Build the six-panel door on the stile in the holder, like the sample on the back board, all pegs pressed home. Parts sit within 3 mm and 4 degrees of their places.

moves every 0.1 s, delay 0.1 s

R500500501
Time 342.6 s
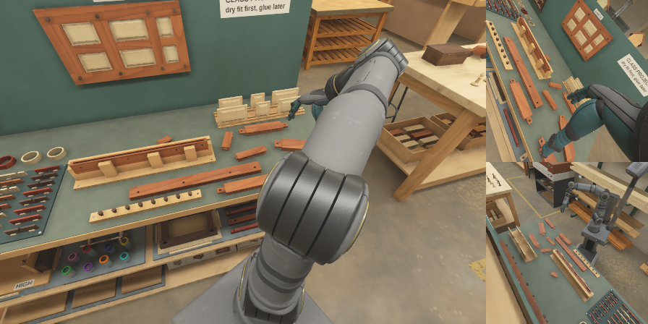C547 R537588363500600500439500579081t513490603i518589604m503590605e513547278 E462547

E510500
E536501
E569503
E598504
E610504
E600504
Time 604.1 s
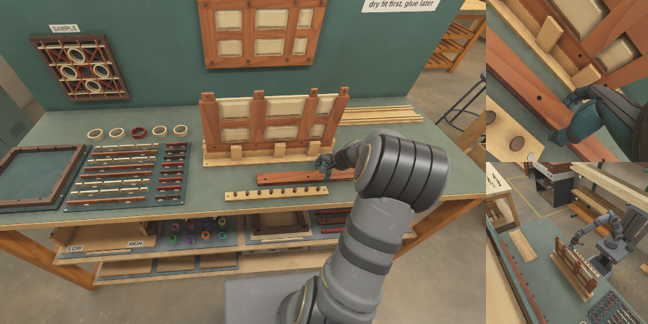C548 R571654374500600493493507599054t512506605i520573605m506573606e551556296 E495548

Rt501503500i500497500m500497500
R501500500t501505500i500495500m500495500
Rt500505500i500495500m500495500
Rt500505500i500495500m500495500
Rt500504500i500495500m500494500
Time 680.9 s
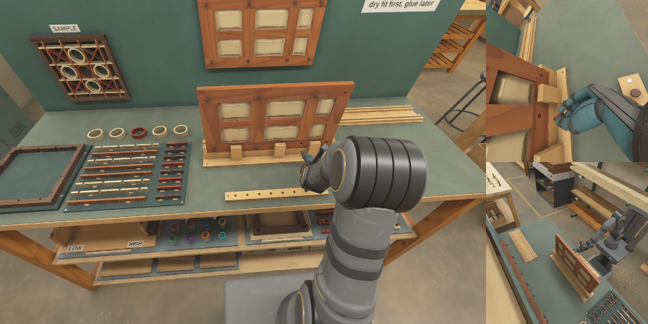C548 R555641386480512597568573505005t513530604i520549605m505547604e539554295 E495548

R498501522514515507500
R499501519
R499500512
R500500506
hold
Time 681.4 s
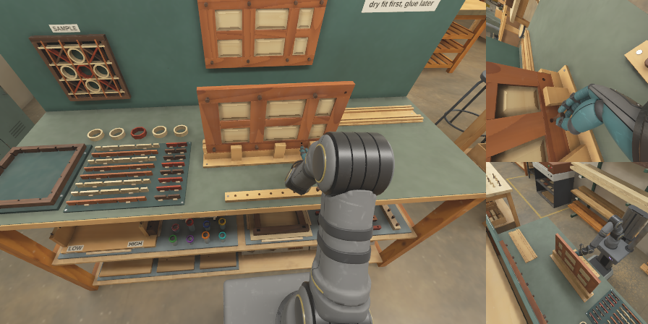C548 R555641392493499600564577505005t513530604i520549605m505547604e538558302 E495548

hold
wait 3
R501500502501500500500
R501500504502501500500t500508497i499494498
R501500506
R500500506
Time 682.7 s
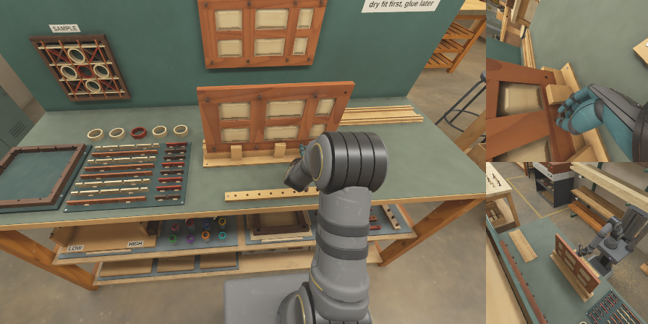C548 R555642395494498600564576506005t512530604i520548605m505547604e537559304 E495548

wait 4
R500500503501500493500t501513496i498491497m500494498
R500500506501500486500t501515495m500493497
R500500508502500481500
R500500509502500480500i498491496
R500500508501500485500
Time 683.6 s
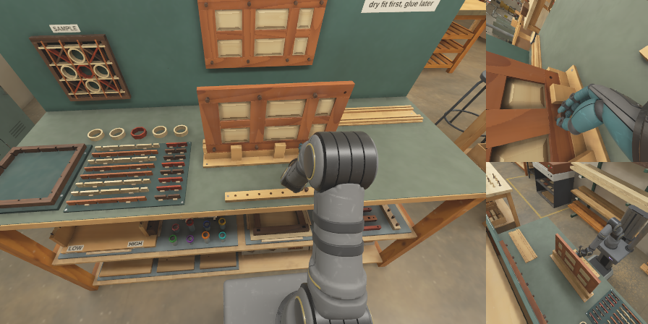C548 R555641397493497600577563507004t512530604i520547605m505546604e535562307 E495548

Rt502515494
R500500503500500496500
hold
hold
hold
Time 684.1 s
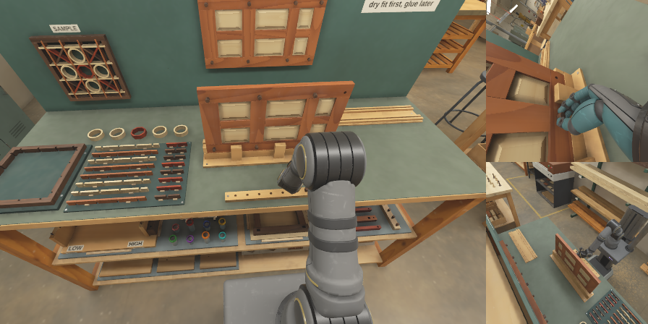C548 R555642398493497600581558508004t512530604i520548605m505546604e534563308 E495548

R501500501t501508498i499495499m500497499
R501500500t500500501i500499500m500499500
R501500499t500499500i500501500m500501500
R501500497t500499500i500502500m500502500
R501500490t500499499i500502500m500503500
R502499483499498500500t500498500i500503500m500503500
R502497479492491497500t501493500i500507500m500508500
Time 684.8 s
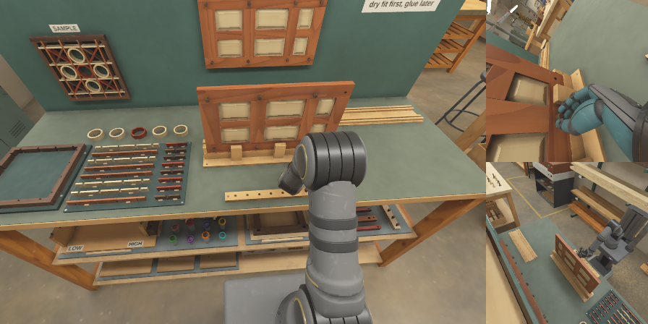C548 R555642395492497600581558508010t511527604i520550605m505549605e534562307 E495548

R501496478485482494500t501494500m500508500
R501494480477473491500
R499494481472468488500i500502500
R497494479469467485500
R495495477468468481500
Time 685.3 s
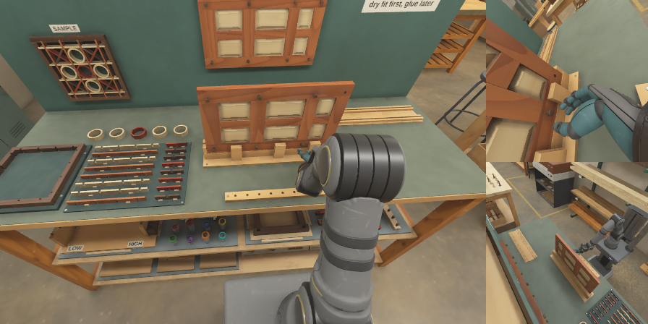C548 R553641386459532586583551521023t512522604i520557605m505557605e539553294 E495548

R493496474467470477500
R492496472468471474500
R492496470468472472500
R493495469469474471500
R496494468470476468500
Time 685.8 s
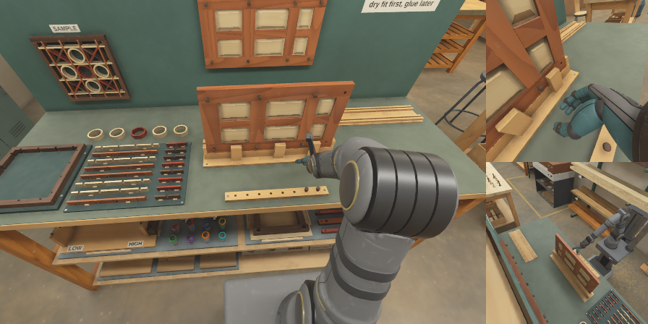C548 R550641373454577543588532536023t512521604i520557605m505557605e539548282 E495548

R499492468472477466500
R504491467474479463500
R507493468476481463500
R507504473481484468500
R506515480486488475500
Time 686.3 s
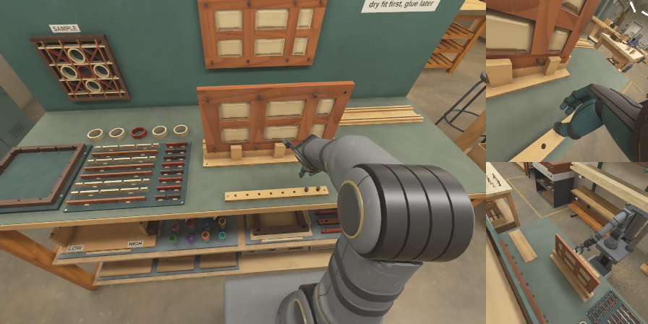C548 R552639360487599508585507551023t512521604i520557605m505557605e536546276 E495548

R504521488492493485500
R502520494
R501513498
hold
hold
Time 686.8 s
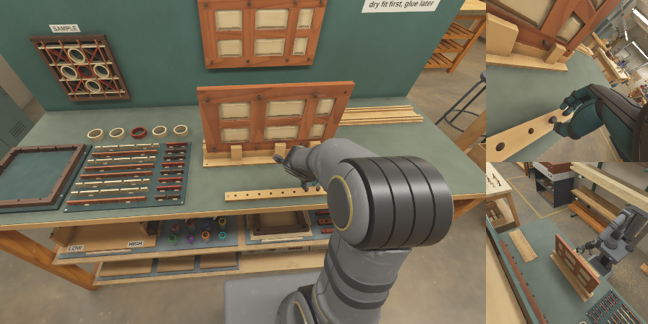C548 R553646357500600500583500556023t512521604i520557605m505557605e535547280 E495548

hold
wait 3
R500506500
R500512500
R500516500
R500515501
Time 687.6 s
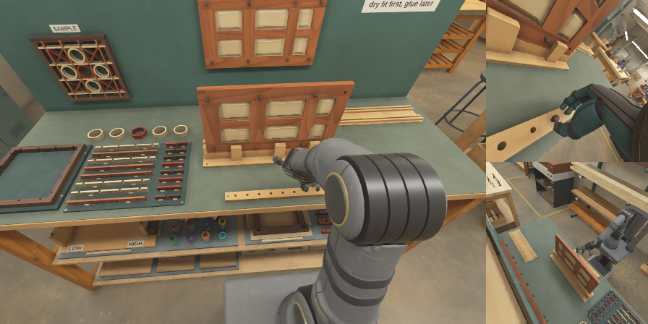C548 R553648357500600500583500556023t512521604i520557605m505557605e534548282 E495548

R500511500
hold
hold
Rt500502500i500498500m500498500
Rt500504500i500495500m500496500
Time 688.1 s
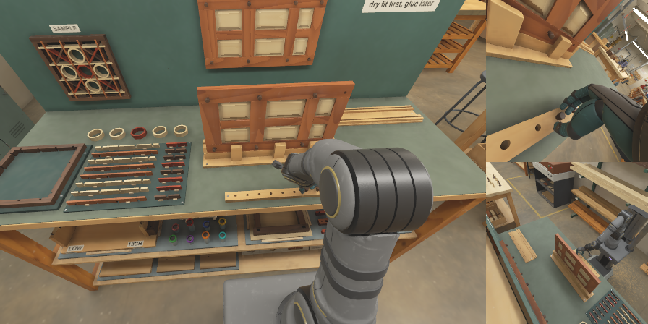C548 R553651357500600500583500556023t512522604i520557605m505557605e534549284 E495548

hold
Rt500503501i500495500m500496501
Rt500503501i500495500m500496501
Rt500503500i499495500m500496500
Rt500505500i499495500m500494500
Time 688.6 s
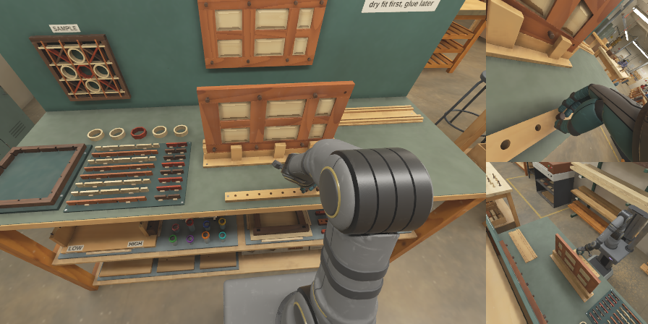C548 R553651357499600500583500556011t513527605i520549605m505551605e534549284 E495548

Rt500506500i500495500m500495500
Rt500501500i500499500m500495500
Rt501504499i499498499m500499499
Rt501509497i499496498m500497498
hold
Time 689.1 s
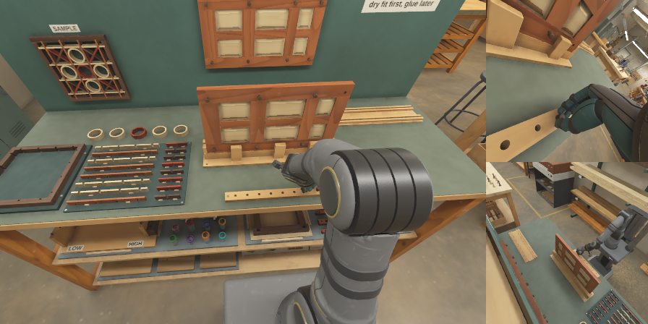C548 R553651357499600500583500556007t513528605i520547606m506548606e534549284 E495548

Rt501510497i499494498m500495498
hold
Rm499495498
hold
hold
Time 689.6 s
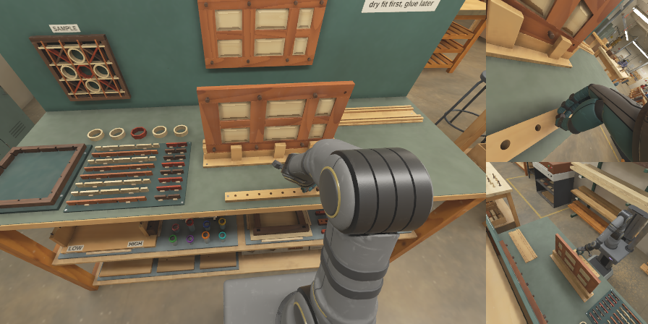C548 R553651357499600500583500556006t513529605i520547605m505548606e534549284 E495548

R501490501
R503482502501501502500
R511479511507507509500t501510497
R521482521513515517500
R529490531519522525500
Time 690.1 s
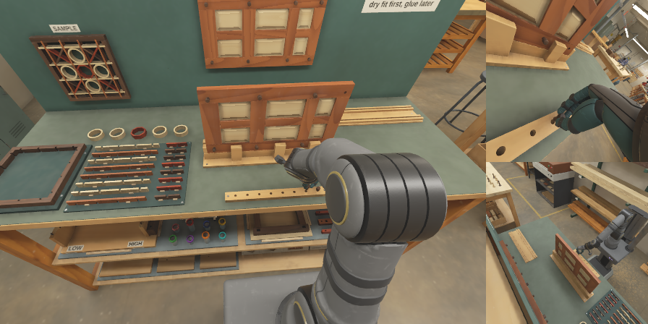C548 R555646359492600506586503552005t513529605i520546605m505547606e536548281 E495548

R534495536523526529500t501511496m500495497
R534497538526527530500t501512496i498494498m500494497
R533497539528528530500
R530495539530527529500
R527494538531527529500
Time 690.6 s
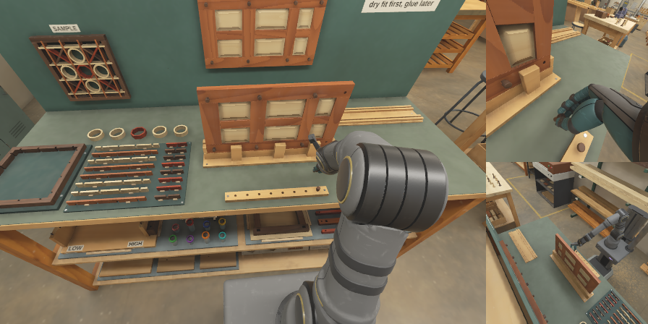C548 R566644375464581546593528524005t513530604i520547606m505547605e541550288 E495548

R524494533531527528500
R521496527531528528500e514509516
R518498518531528527500
R515501511530529527500
R513503505530529527500
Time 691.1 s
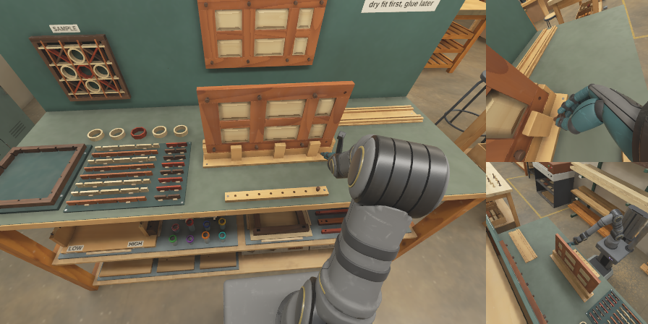C548 R575641387469534589581558506005t513530604i520547606m505547605e547554294 E495548

R512504503529529526500
R509504509525525522500
R506504516520519517500
R503502520512512511500
R501501518
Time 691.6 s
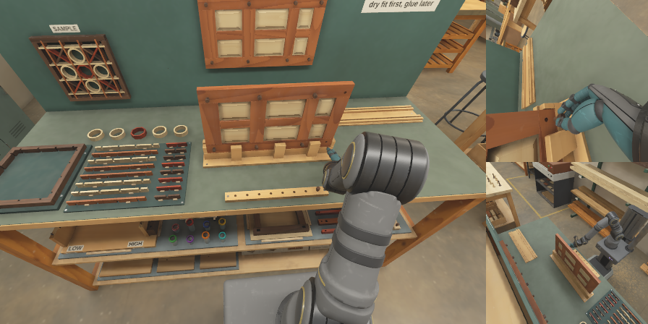C548 R579642392492501600565576505005t513530604i520547606m505547605e548559301 E495548

R500500512
hold
hold
hold
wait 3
R501500502502498500500
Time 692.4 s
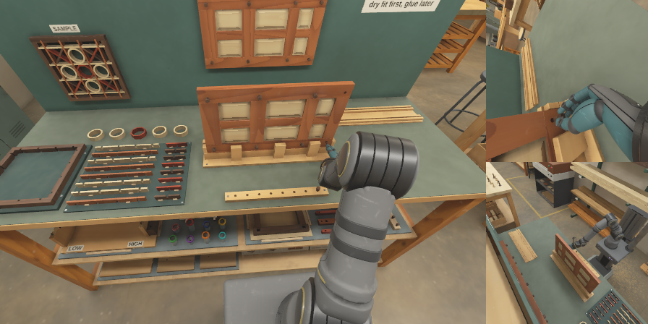C548 R579642394493500600564577505005t513530604i520547606m505547605e548560303 E495548

R502500503504496500500
hold
R502500503
R500500504
R500500505
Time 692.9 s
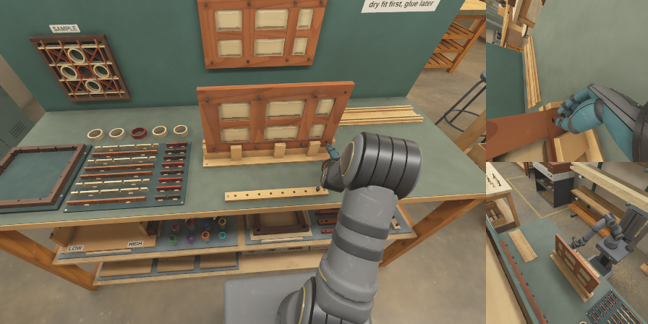C548 R579641395489496599564576510005t513530604i520547606m505547605e550561304 E495548

R500500505
R500500505
R500500504
hold
hold
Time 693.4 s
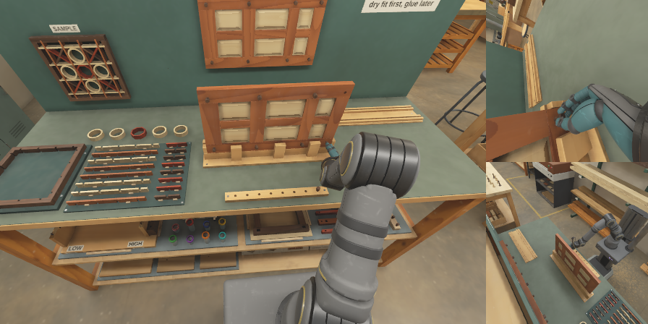C548 R579642397489496599564576510005t513530604i520547606m505547605e550562304 E495548

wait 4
R500500503501500493500t500516494i498491496m499492496
R500500506501500486500t501518493i498490496m499491496
R500500508502500481500
R500500509501500480500
R500500507501500485500
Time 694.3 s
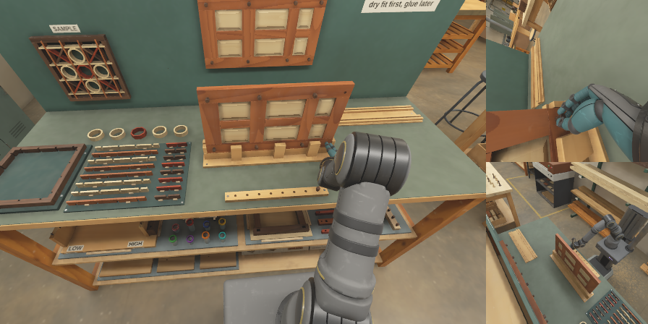C548 R579641399488497599575565511004t512530604i520546605m504547605e547564308 E495548

hold
hold
hold
R500500503500501499500
hold
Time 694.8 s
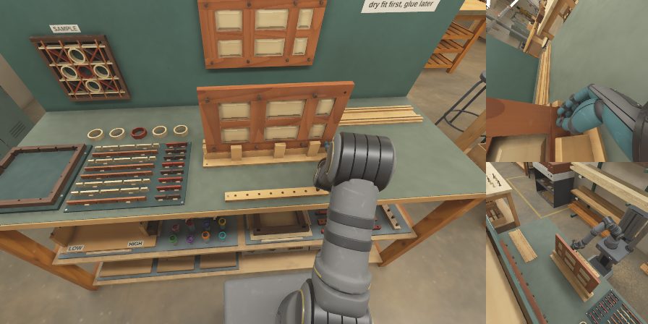C548 R579641399488497599580559511004t512530604i520545605m504547605e546565309 E495548

hold
R500500503500500500500
R500500502t501509497i499496498m500495498
R501500500t501500500i500500501m500499500
R501500499t500499500i500501500m500501500
Rt500499500i500502500m500502500
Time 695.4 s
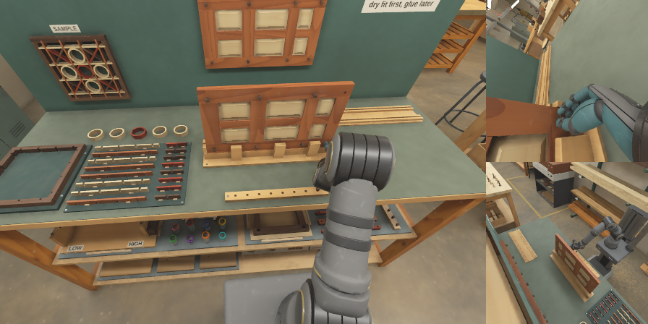C548 R579642399489497599580558511006t512528605i520546606m504548606e546565309 E495548

R501500495t500499499i500502499m500502499
R501500487t500498500i500503500m500503500
R502499480496497497500t501492500i500510500m500509500
R503497476489491492500t501493500
R503496476480484485500t501496500m501505500
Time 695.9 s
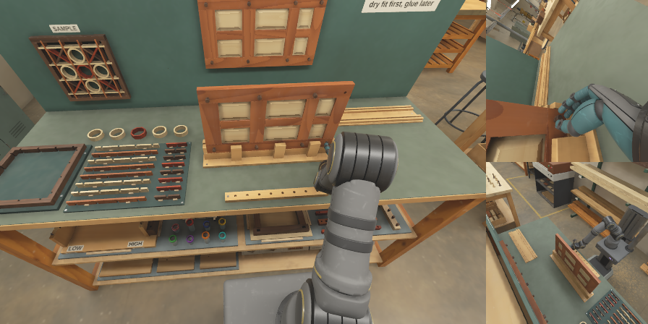C548 R579642395487499599581558511018t512523604i520553605m504554605e546562306 E495548

R503495478473479481500
R501494478469477478500
R498493478467476476500
R493493476466476475500
R488493475466476475500
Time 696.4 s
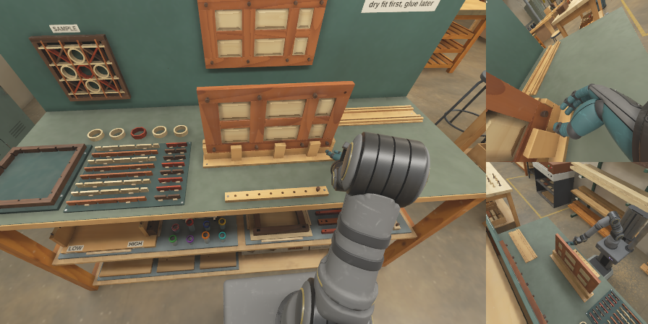C548 R579641386466540585590540517024t512521604i520558605m505557605e546554294 E495548

R483493472466477475500
R479493470466477474500
R477493468466477473500e490489471
R475493467467478472500e489491474
R476493465468478471500
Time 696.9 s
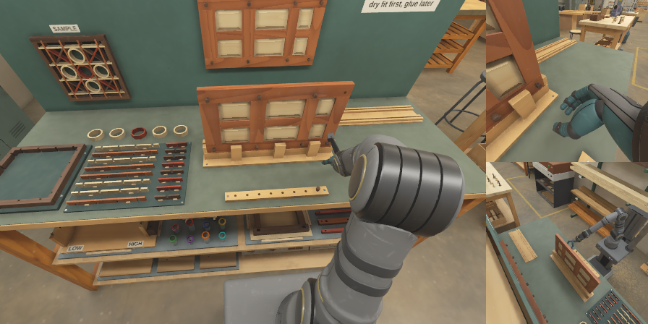C548 R571639371469587539592516536024t512521604i520558605m505557605e542548282 E495548

R476494464470478470500
R479502468473480472500
R484514475479485478500
R490521484486490486500
R495522492493495493500
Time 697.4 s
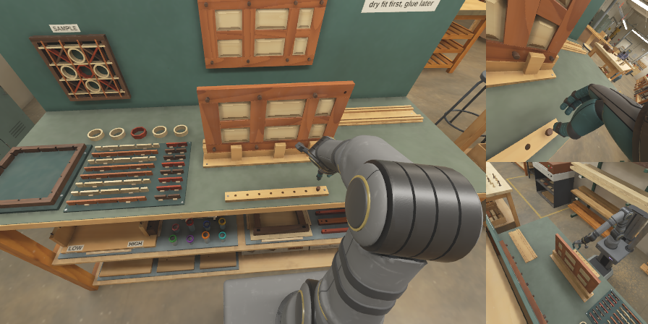C548 R564641359496600504584501554024t512521604i520558605m505557605e538547279 E495548

R498516497
hold
hold
hold
hold
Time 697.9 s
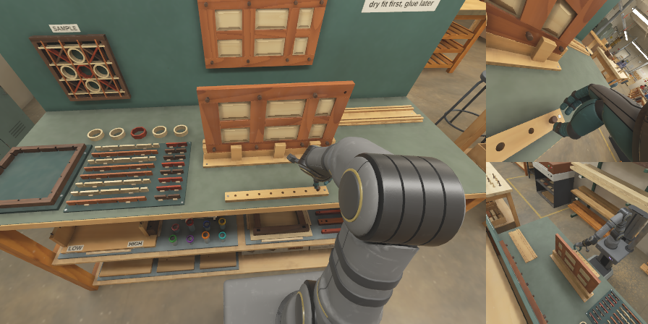C548 R563646358500600500583500556024t512521604i520558605m505557605e538548281 E495548

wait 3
R500506500
R500512500
R500516500
R500515501
R500511501
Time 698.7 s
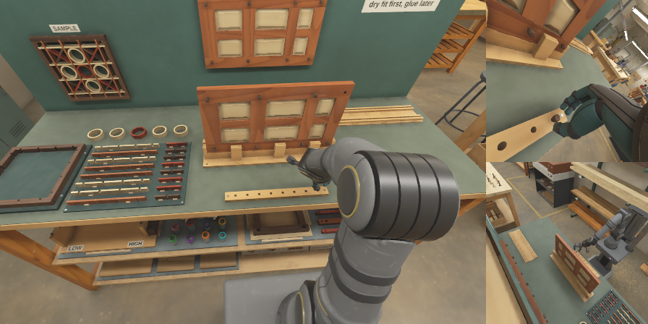C548 R563649358500600500583500556024t512521604i520558605m505557605e538548284 E495548

hold
R500502500
Rt500503500i500497500m500497500
Rt500506500i500495500m500495500
Ri500495500m500495500
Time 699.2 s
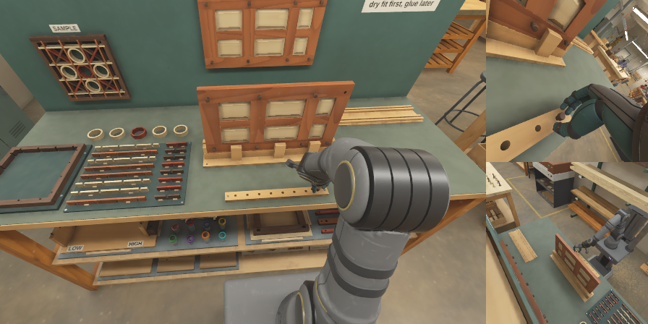C548 R563651358500600500583500556021t512522604i520556605m505556605e538549285 E495548

Rt500504500i500495500m500495500
Rt500504500i500495500m500495500
Rt500504500i500495500m500494500
Rt500504500i500494500m500494500
Rt500499500m500499500
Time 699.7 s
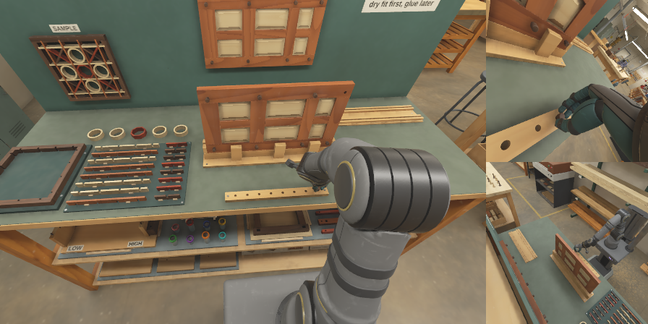C548 R563651358500600500583500556008t513528605i520549606m505548606e538549285 E495548

Rt500504499i499498499m500498499
Rt501509497i499498498m500497497
Rt501511496i499497498m500496497
Rt501508497m500497498
hold
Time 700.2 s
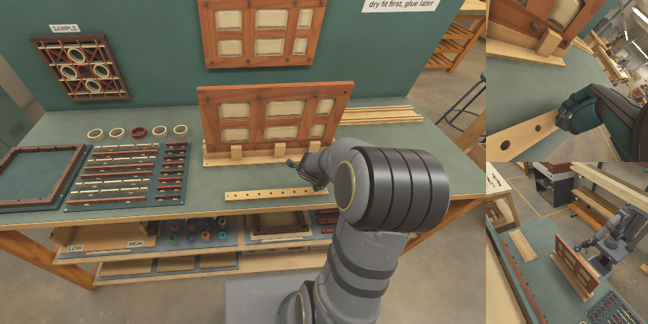C548 R563651358500600500583500556006t513530604i520548605m506548605e538549285 E495548

hold
R500492500
R501482501501501501500m499496498
R504470506506506506500t501507498
R508462511512513513500t501508498
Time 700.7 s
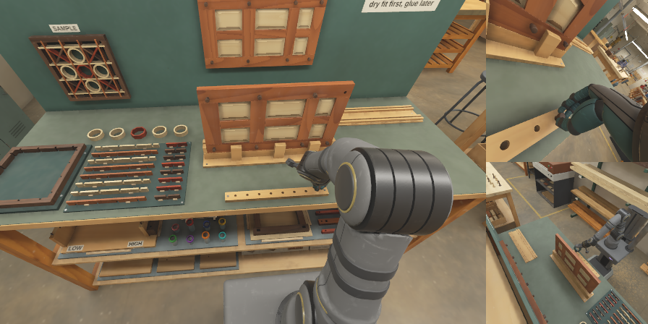C548 R563648357499600501583500556006t513529604i520548605m505548605e538548282 E495548

R511459517518520520500
R513459521523524524500
R514459525525526526500
R515457527526527527500t500508497i499495498
R515453531526528527500t500509497i499494498m500496498
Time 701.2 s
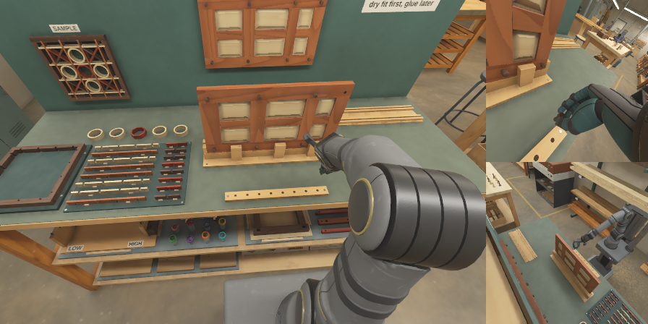C548 R567631367474590534594516529006t513530604i520548605m505547605e539546275 E495548

R515449534526527528500
R515447535526527528500
R515446535526527528500
R514450530526527528500
R513455524525526529500
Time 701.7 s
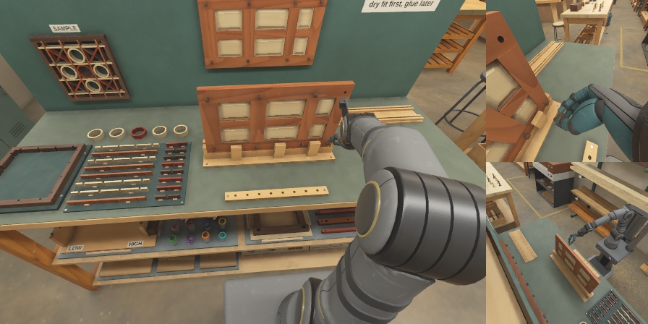C548 R572609381466559573589545505005t512530604i520548605m505547605e540546274 E495548

R513461517525526529500
R512466511525526530500
R511470507525526530500
R510473506524525530500
R508479512520520525500
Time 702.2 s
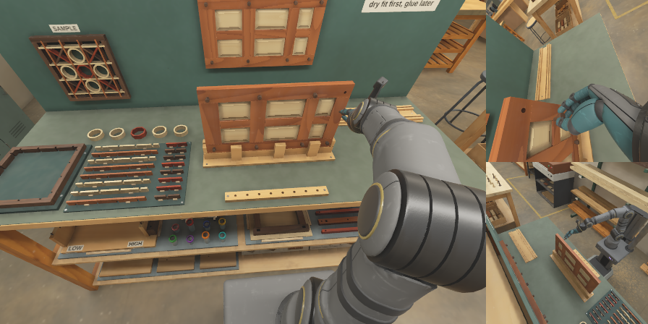C548 R577595387478522595567574498005t512530604i520548605m505547605e540546271 E495548

R505485519514515518500
R502492522508508510500
R500496519
R500499512
hold
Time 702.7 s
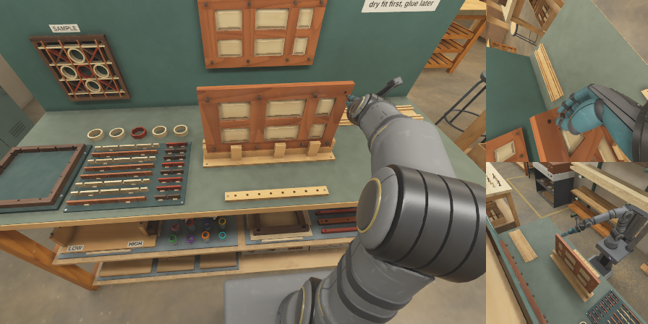C548 R579590394492503600550586502005t512530604i520548605m505547605e541546275 E495548

hold
R500500501
hold
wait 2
R500500502501501500500
R500500504502501500500
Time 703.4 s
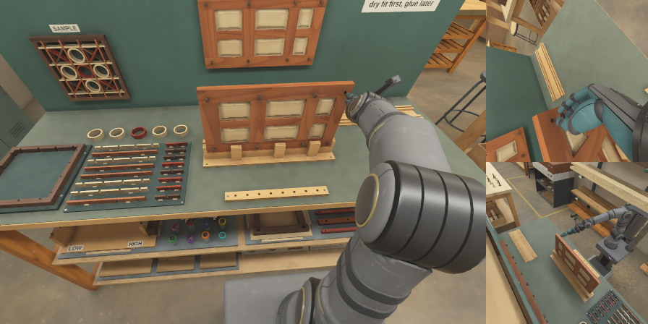C548 R579590394493502600551586502005t512530604i520548605m505547605e541546276 E495548

R500500506
R500500507
R500500507
R500500507
R500500507
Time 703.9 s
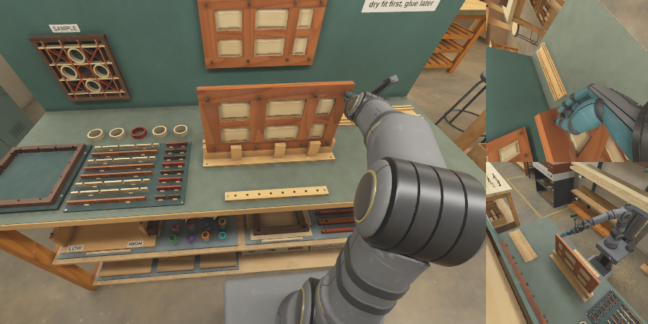C548 R579590397493501600551586503005t512530604i520548605m505547605e541547278 E495548

R500500508
R500500508
R499500508
hold
hold
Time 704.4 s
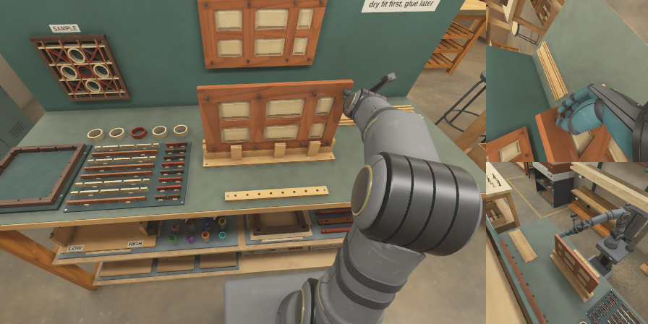C548 R579590399493501600551586503005t512530604i520548605m505547605e541548280 E495548

Rt501509497i498493497m500496499
hold
hold
hold
hold
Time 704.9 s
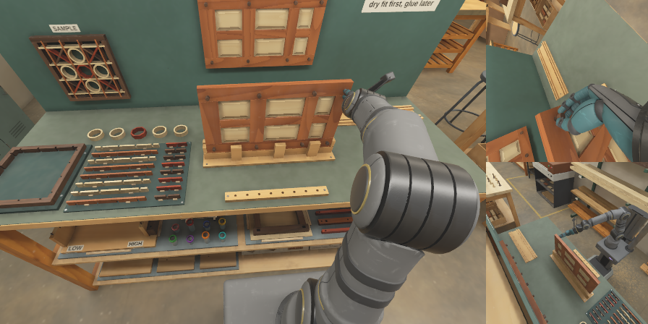C548 R579590399493501600551586503005t512530604i520547605m505547605e541548281 E495548

R501500503500500507500t502514495i498492497m500495498
R500500506499500513500t502516494i498491496m500494497
R500500508498501519500
R499500509498501520500
R499500508499500515500
hold
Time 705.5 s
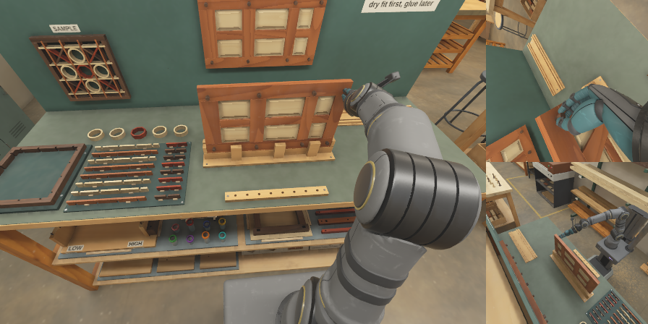C548 R578590401494501600532595501005t512530604i520547605m506547605e544548283 E495548

hold
R500500502500500501500
hold
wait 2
R501500501t501508498i499495499m500497499
R501500499t500499500i500499500m500499500
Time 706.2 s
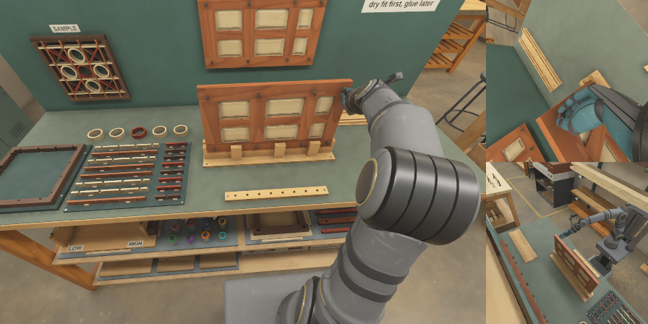C548 R578590402493501600529596501005t512530604i520548605m506547605e544549283 E495548

Ri500501500m500501500
R501500498t500499500i500502500m500502500
R501500494t500499500i500502500m500503500
R501500489t500498500i500503500m500503500
R502500483t500493500i500507500m500510500
